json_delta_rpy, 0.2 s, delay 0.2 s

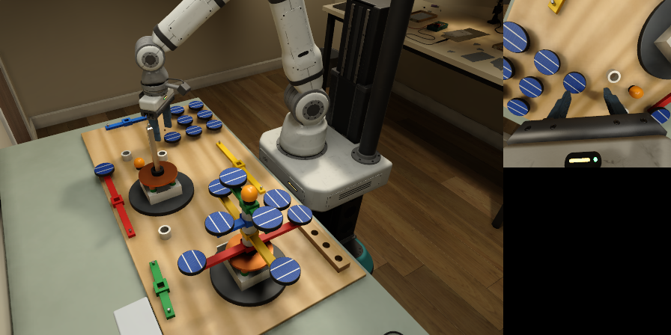R 470 -120 915, 0 0 -100, 71 71 0, 62. Camera 708 792 1508, -39 -67 -63, -87 50 0

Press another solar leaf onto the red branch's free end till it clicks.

{"arm": {"position": {"x": -3.7, "y": -1.7, "z": -2.6}}}
